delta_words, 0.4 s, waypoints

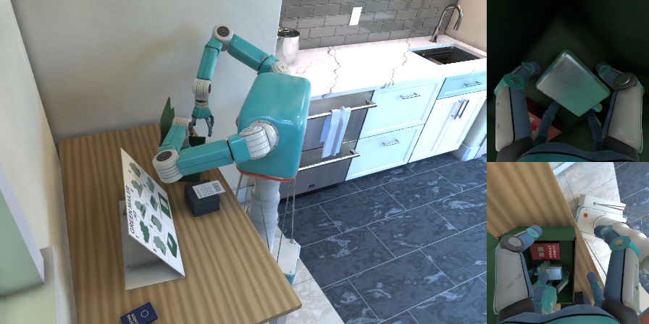R -127 937 1429, 0 100 0, 69 0 -73, 100, tips 0 -57 123, 57 0 123, 0 57 123, -57 0 124. L -199 1052 1291, 1 100 -1, -2 -1 -100, 75, tips 0 60 123, 59 0 123, 0 -28 123, -51 0 123. Base. Camera 1870, 4 62 79, 100 -7 0

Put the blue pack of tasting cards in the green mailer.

R right 0 open 1t500499500i500500500m500501500r499500500 L up 15 close 4t500497501i499500500m500500499r501500500 B500500500
